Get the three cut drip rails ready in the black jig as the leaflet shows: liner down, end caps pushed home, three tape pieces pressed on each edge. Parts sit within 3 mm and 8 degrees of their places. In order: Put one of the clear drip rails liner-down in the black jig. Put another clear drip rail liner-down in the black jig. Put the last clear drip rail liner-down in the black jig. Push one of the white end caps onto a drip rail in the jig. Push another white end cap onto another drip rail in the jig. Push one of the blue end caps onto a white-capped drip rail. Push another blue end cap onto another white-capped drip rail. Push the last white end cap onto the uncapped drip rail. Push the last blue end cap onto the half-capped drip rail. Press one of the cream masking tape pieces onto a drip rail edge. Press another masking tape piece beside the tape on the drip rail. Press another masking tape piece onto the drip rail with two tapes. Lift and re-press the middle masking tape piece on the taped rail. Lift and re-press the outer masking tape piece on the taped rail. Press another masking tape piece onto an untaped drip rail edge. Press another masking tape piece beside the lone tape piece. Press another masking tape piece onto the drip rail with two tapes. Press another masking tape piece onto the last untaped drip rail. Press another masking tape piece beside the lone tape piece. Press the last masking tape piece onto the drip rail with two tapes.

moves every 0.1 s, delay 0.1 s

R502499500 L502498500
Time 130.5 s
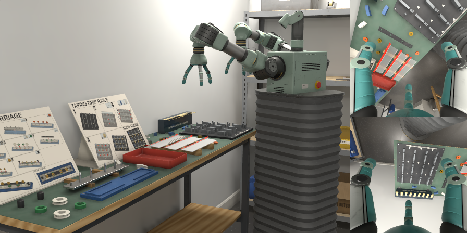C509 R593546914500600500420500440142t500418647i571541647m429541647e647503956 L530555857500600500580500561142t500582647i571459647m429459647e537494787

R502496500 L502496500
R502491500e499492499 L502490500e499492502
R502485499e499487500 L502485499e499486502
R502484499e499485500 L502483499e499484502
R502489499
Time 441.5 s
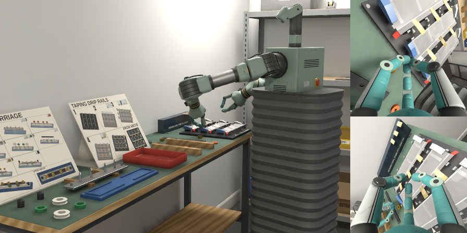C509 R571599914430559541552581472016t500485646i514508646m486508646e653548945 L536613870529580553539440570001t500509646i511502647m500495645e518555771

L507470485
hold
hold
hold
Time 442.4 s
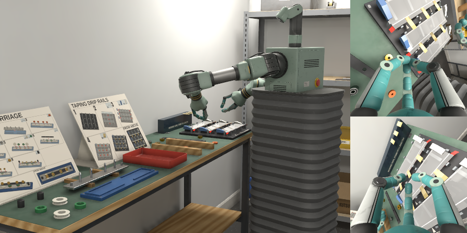C509 R571599914430559541552581472016t500485646i514508646m486508646e653548945 L538604865529580553539440570001t500509646i511502647m500495645e517549764

B489466532
B486455542
B483446550
B482441554
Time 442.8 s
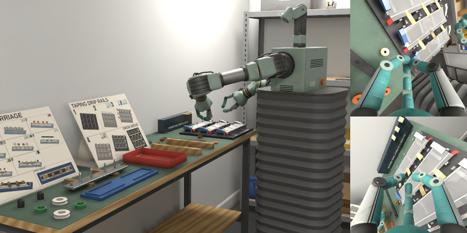C509 R574599913427559535554581476016t500485646i514508646m486508646e654548951 L545604862525580555533440573001t500509646i511502647m500495645e533549760

B482441555
B483445552
B485452545
B488462536
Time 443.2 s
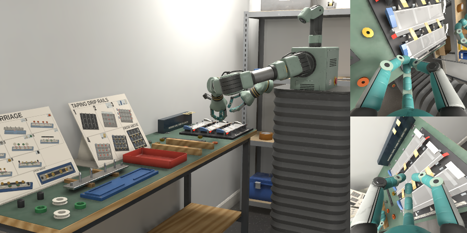C509 R582599914422559523557581484016t500485646i514508646m486508646e654548963 L562604859515580558522440577001t500509646i511502647m500495645e564549755

B492475524
B496489510
hold
L498500496
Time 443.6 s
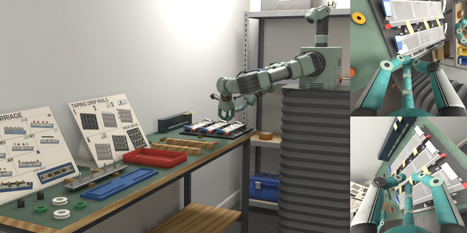C509 R585599915421559517558581489016t500485646i514508646m486508646e653548968 L569604858511580559516440579001t500509646i511502647m500495645e580549755

hold
hold
hold
hold
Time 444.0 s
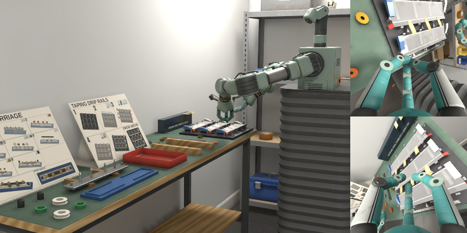C509 R584599913421559518558581489016t500485646i514508646m486508646e653548968 L568604857512580559516440578001t500509646i511502647m500495645e579549755

hold
hold
hold
hold
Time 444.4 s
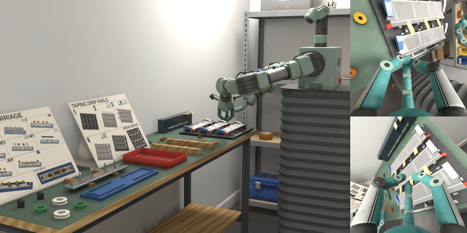C509 R585599914421559517558581489016t500485646i514508646m486508646e653548968 L568604858511580559516440578001t500509646i511502647m500495645e579549755

hold
hold
R496500508500501501500 L504500506500503501500
R487502516501503503500 L506502514500508501500
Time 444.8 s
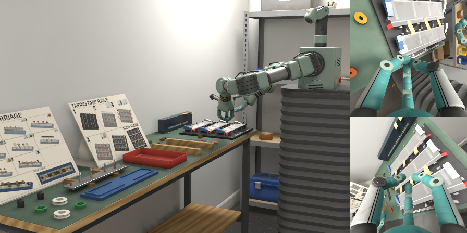C509 R585599914421559517558581489016t500485646i514508646m486508646e653548968 L568604857511580559516440578001t500509646i511502647m500495645e579549755

R474505531502506506500 L510504526501515502500
R462507544503509508500 L514507538501521502500
R453509556503511510500 L519510551502529503500
R448510562503512511500 L522512560502534504500
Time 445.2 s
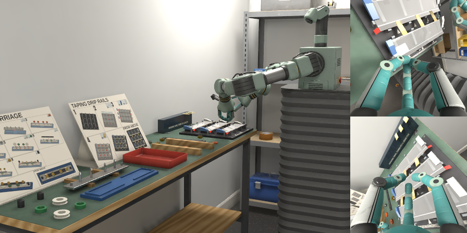C509 R575601924419554524552584487016t500485646i514508646m486508646e655549969 L571606866520580557530440574001t500509646i511502647m500495645e576551762

R446511565503512512500e495506495 L522511561502534504500
R445511565504512512500 L521509555502530504500
R446511562504511511500 L517507542502524503500
R448511556503510510500 L513504529502517503500
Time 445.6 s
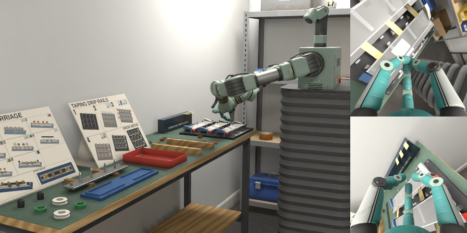C509 R557605945417542537539591484016t500485646i514508646m486508646e654551968 L578610884536580548556440557001t500509646i511502647m500495645e571554784

R454511545502507507500 L508502516501510502500
R460511534502505505500
R470509523
R480507514
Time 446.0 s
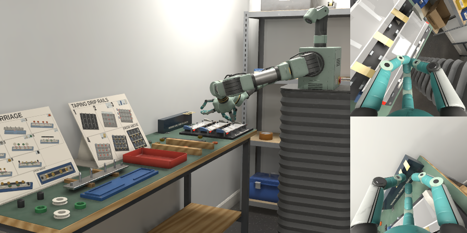C509 R542608960418535545531594483016t500485646i514508646m486508646e648554962 L581611890540580545564441549001t500509646i511502647m500495645e570554794

R489504507
hold
hold
hold
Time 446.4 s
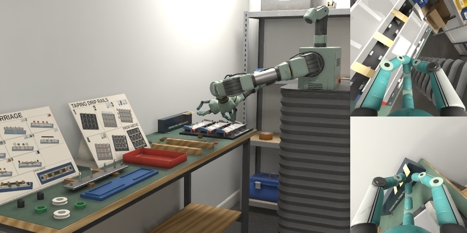C509 R538610963418534546530594484016t500485646i514508646m486508646e645556959 L581611890540580545564441549001t500509646i511502647m500495645e570554795

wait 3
R501499499 L501499498
hold
hold
R501498499
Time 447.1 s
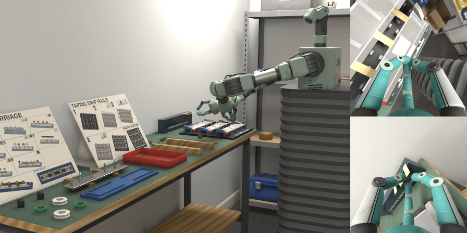C509 R538610963418534546530594484016t500485646i514508646m486508646e645556959 L581611890540580545564441549001t500509646i511502647m500495645e570554794

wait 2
R498500501
R494503503499499500500
R490505506
R487505507
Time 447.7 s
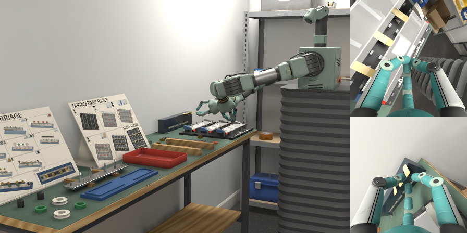C509 R537611964418534545530594483016t500485646i514508646m486508646e644556958 L581611889540580545564441549001t500509646i511502647m500495645e570554794

R487503507
R489502506t500503500i497498500m503498500
R494500504t500504500i496498500m504498500
Rt500504500
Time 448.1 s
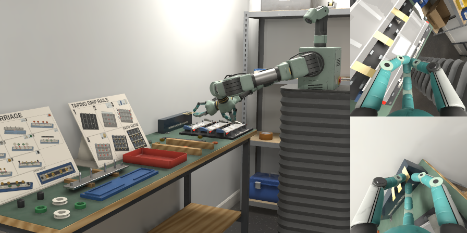C509 R532613966417535545530594483013t500486646i513507646m487508646e642557955 L581611889540580545564441549001t500509646i511502647m500495645e570554794

Rt500504500i496498500m504498500
Rt500504500i496498500m504498500
Rt500504500i496498500m504498500
R501498499t500499500i495497500m504497500
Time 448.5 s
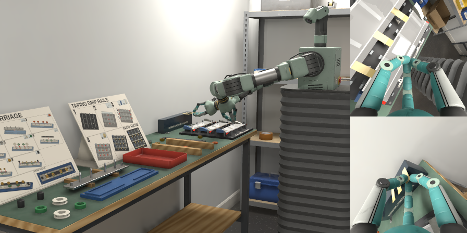C509 R532613967417535545530594483005t500490647i509506647m491506647e641557954 L581611889540580545564441549001t500509646i511502647m500495645e570554794

Ri495497500m503498500
Rt500503499i498498499m503498499
Rt500507498i494497496m506496496
Rt500508497i494496495m507496495
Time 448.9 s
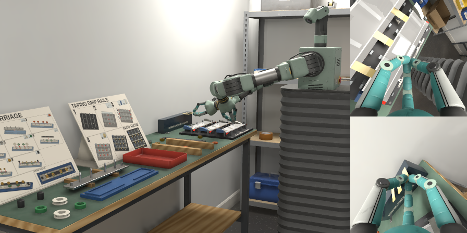C509 R532613967417534545530594483002t500489647i507504647m493504647e641557954 L581611889540580545564441549001t500509646i511502647m500495645e570554794

R501496499t500508496i493496495 Li495502498
R502493499t500507497e497495499
R505487498e499491503
R509483495e502488507
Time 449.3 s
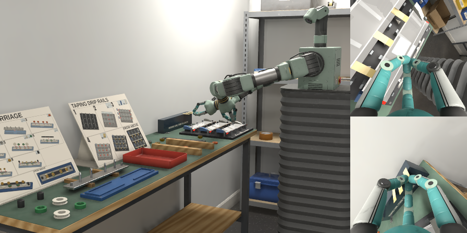C509 R532612967417534545530594483000t500491647i506504646m494504646e641557954 L581611890540580545564441549001t500509646i511502647m500495645e570554794

R518482490
R528484483
R540490473499500498500
R550495464498500497500
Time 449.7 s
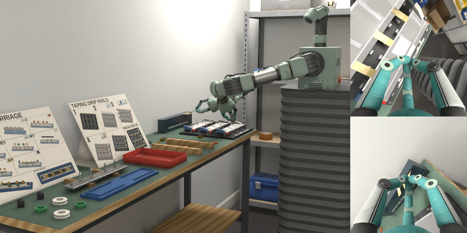C509 R537607963417535545530594483000t500492647i506504646m493504646e644553959 L581611889540580545564441549001t500509646i511502647m500495645e570554794

R557499456497500495500e519502516
R560501451497500494500
R561502448496500493500
R561503447496501493500
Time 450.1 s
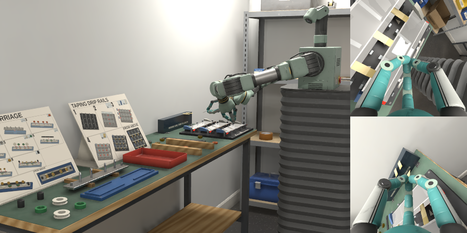C509 R555607949419540543535591480000t500492647i506504646m493504646e651553965 L581611890540580545564441549001t500509646i511502647m500495645e570554794

R561503447496501493500
R561503448497500493500e506524494 L501499500
R561503448496500493500e504526491 L503500504
R561503448496500492500 L506501509
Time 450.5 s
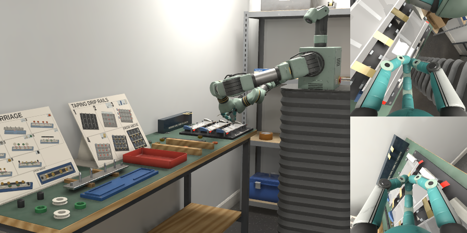C509 R574609932423549542542587476000t500492647i506504646m493504646e655560965 L581611890540580545564441549001t500509646i511502647m500495645e570554794

R560504448496500493500 L510502516
R558506450497500493500 L514503522
R550509456498501495500 L514503522
R541512465498501496500 L511503518
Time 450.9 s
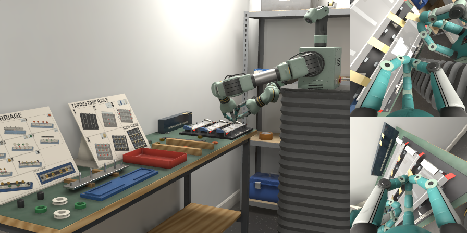C509 R593611916427556539549583473000t500492647i506504646m493504646e657572961 L584613895540580545564441549001t500509646i511502647m500495645e570555798

R529513475 L507501511
R519512484
hold
R505503496 L501499500
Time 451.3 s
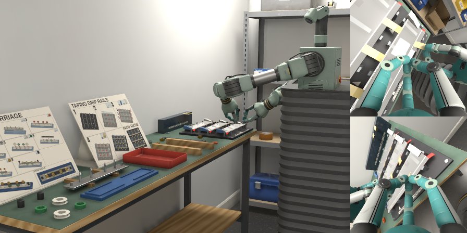C509 R602615908429559539551581471000t500492647i506504646m493504646e661585953 L586613899540580545564441549001t500509646i511502647m500495645e570556803

R502500498
hold
hold
R503502499 L506500508
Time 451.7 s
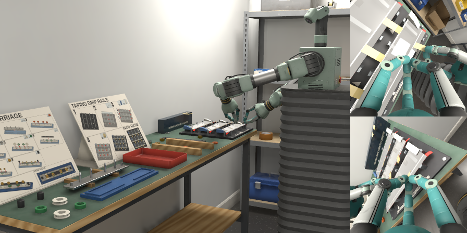C509 R603616907429559539551581471000t500492647i506504646m493504646e661586952 L586613899540580545564441549001t500509646i511502647m500495645e570556803

R505506498 L511502516
R507508497501500500500 L517505526
R507508498e499500499 L520506530
R505507498 L520507529i495501497
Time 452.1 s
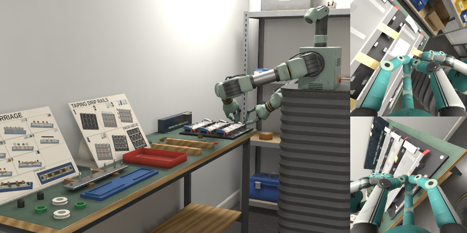C509 R604618907429559539551581471000t500492647i506504646m493504646e662587952 L589615904540580545564441549001t500509646i511502647m500495645e571557807

R504505498 L518508524
L514508516i495501498
L510508510
L507507504
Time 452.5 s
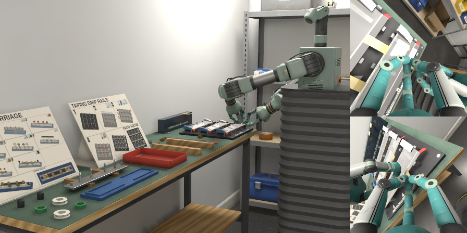C509 R605620907429558539551581472000t500492647i506504646m493504646e662588951 L594617912540580545564441549001t500509646i511502647m500495645e573560815

L505506501
L504505499
L503504498
L502503498
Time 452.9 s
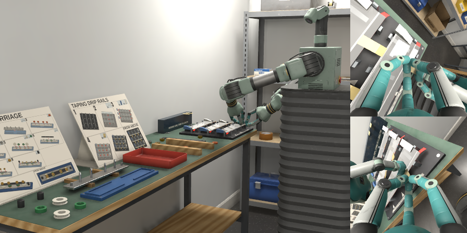C509 R605620907429558539551581472000t500492647i506504646m493504646e662588951 L596620912540580545564441549001t500509646i511502647m500495645e574561816

hold
hold
hold
Rt500505498i495497498m505497498
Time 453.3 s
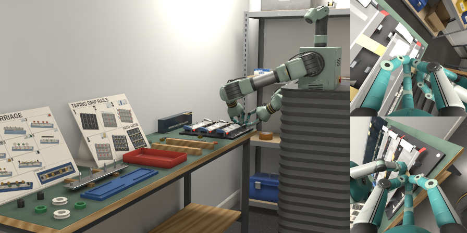C509 R605620907429558539551581472000t500492647i506504646m493504646e662588951 L596620912540580545564441549000t500509646i511502647m500496645e574562816

Rt500502499i498499499m502499499
Rt500499500i501500500m499500500
R501499499t500498500i502501500m498501500
Rt500496500i503502500m497501500
Rt500496500i504502500m496502500
Rt500496500i506503500m496502500 Lm500501500
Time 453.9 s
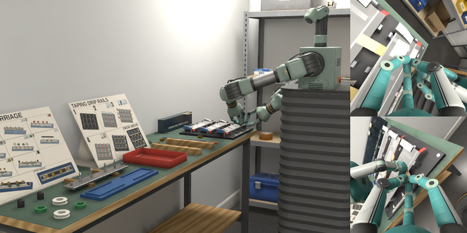C509 R605620907429558539551581472004t500489647i507505646m491506647e662588951 L596621912540580545564441549000t500509646i511502647m500496644e574562816

Ri507502501m497501500
Ri507502501
Ri507501502
Rt500498500i509502502m498501500
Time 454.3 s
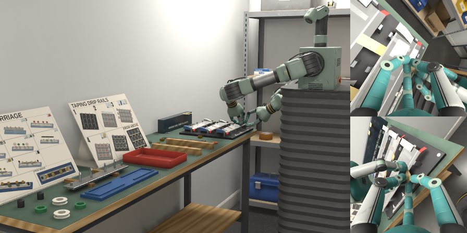C509 R605620906429558539551581472011t500486647i510508645m488507647e662588951 L596621912540580545564441549000t500509646i511502647m500496644e574562816

R503498500
R504497498i501500500
R506496496i498499499
R509495495i497499499
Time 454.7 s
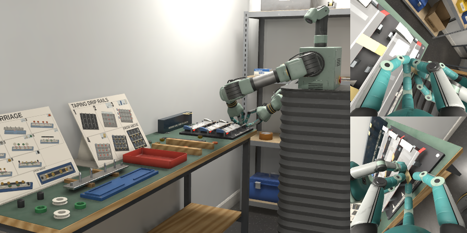C509 R606620906429558539551581472018t500484647i517509647m486508647e662588951 L596621912540580545564441549001t500509646i511502647m500496644e574562816

R511495494
R513494493
R512493493i499500500
R511491494
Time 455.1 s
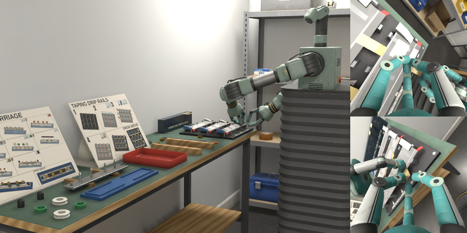C509 R609618905429559539551581472016t500484647i515508646m486508647e665592949 L596621912540580545564441549001t500509646i511502647m500496644e574562816

R508488495e512515490 L502501499
R506487497e512515490 L503503499
R504490498e509511492 L503504499
Re504504497 L503505499
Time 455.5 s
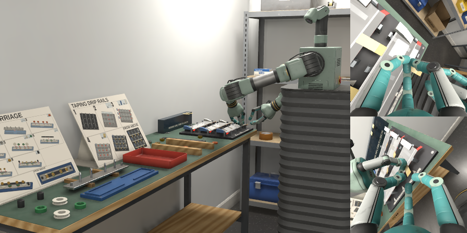C509 R611615903429559539551581472016t500484647i514508646m486508647e669597946 L596621912540580545564441549001t500509646i511503647m501496644e574562816

L503505499
hold
Lm498500501
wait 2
L502499500
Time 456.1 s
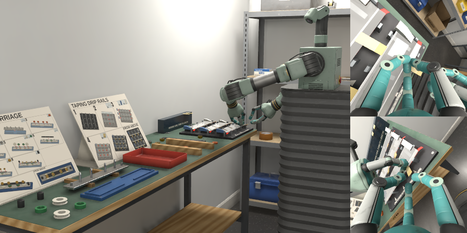C509 R611614903429558539551581472016t500484647i514508646m486508647e671599945 L596621912540580545564441549001t500509646i512503647m502497643e574562816

R500497500 L500494500m497499501
R498493501 L495486497
R493488504e497498501 L489480490i495500498
R479486513501500502500e485480515 L479477474
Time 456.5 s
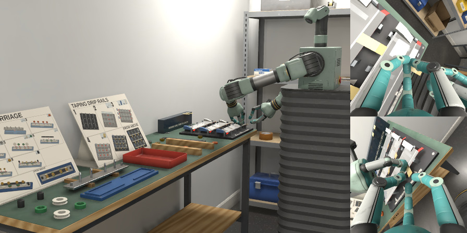C509 R611614904429559539551581472016t500484647i514508646m486508647e671599945 L595620912540580544564441549001t500509646i511502647m500495644e574562816

R463486523502500504500 L472480458
R447490535503500505500 L466485443
R437494541503500506500 L463490434m500502500
R432496545503500507500 L462492430
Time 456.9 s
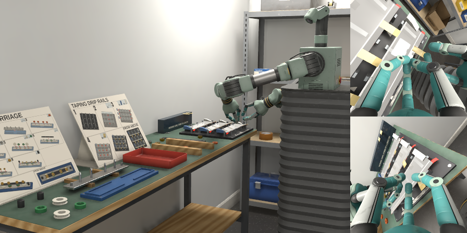C509 R599610911427555541548584474016t500484647i514508646m486508647e665590951 L586614898540580545564441549001t500509646i511502647m499495644e571557805

R431497546504500508500 L463492430
R431497547504499508500e479451517 L469493440
R432497547504499507500e480458510 L477494453
R431497547503499507500e480464504 L487496471
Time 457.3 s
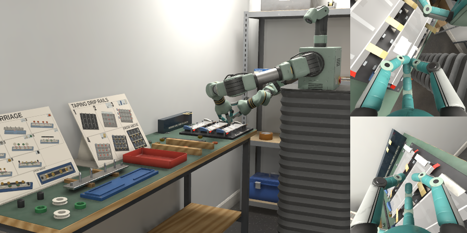C509 R576610926423547543541588477016t500484647i514508646m486508647e656571960 L574612877540580545564441549001t500509646i511502647m500495644e570553785

R431498547503499507500e479472497 L494497486499500500500
R432499546503499507500e477479491
R434500545504499507500e475485485
R440501540503499506500
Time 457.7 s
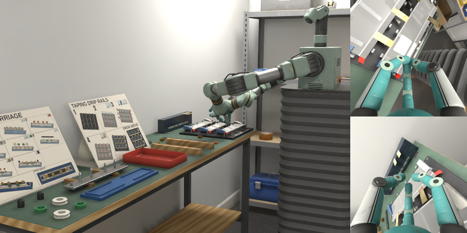C509 R553609942420539545534592481016t500484647i514508646m486508647e650561961 L571611872540580545564441549001t500509646i511502647m500495644e571552780

R449502533
R462502524
R474503515
R486502508
